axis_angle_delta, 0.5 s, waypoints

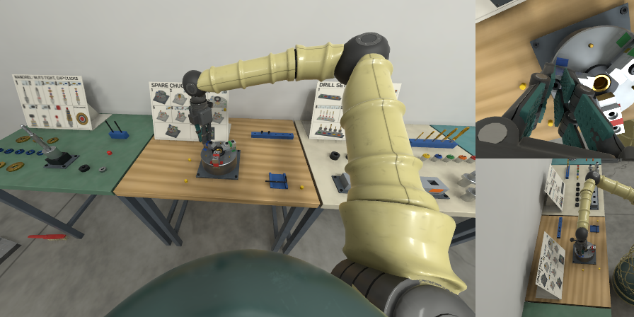R 720 -27 989, 0 0 -100, -83 -56 0, 11. Base. Head -15 45. Camera 129 -22 1426, 68 -18 -71, -26 -97 0

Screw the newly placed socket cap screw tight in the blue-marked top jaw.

position: 0.0 0.0 0.0; rotation: -0.01 0.00 1.00 25.1; gripper: 0.0
base: 0.0 0.0 0.0
head: 0.1 0.0
